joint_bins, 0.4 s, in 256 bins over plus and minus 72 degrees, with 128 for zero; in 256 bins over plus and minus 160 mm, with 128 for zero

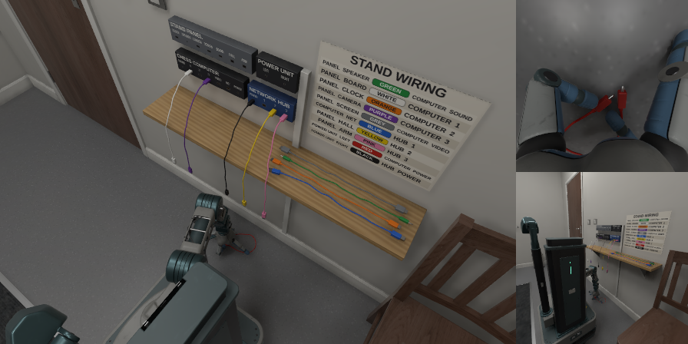R joints 87 -20 84 85 1 11 12, 201 -495 -7, -1 -1 -100, 18 -98 1, 23, tips 0 -21 127, 127 0 135, 0 21 128, -126 0 136. Torso joints 26. Base. Camera -399 66 1693, 35 -50 -80, -82 -58 0

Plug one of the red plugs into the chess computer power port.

128 129 130 125 128 128 128 36 128 128 128 125 128 131 128 128 128 129 128 130 128 128 128 128
